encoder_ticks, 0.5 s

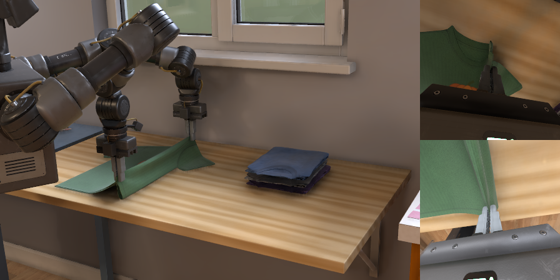R joints 120 -4 -116 131 -50 6 4, 332 -33 67, 0 0 -100, 58 -81 0, 4. L joints 104 7 -130 51 -68 34 -9, 677 216 65, 0 0 -100, 59 -81 0, 3. Torso joints 635. Base. Camera -130 -1582 662, 42 86 -30, 89 -45 -4
3415,2003,727,3535,1478,2119,2096,4,3232,2130,566,2627,1278,2440,1950,3,635,0,0,2048

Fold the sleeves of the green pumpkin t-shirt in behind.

3486,2035,770,3557,1487,2195,2059,0,3300,2222,634,2780,1228,2385,2029,1,635,0,0,2048
